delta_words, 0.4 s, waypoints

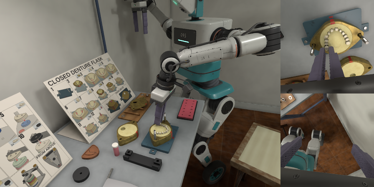R -11 161 1182, 0 100 0, -41 0 91, 128. L 34 435 583, -18 98 10, -51 0 -86, 10. Base. Camera 497, -4 46 89, 100 9 0

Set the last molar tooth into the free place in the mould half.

R right 0 L down 5 open 15 B500500500
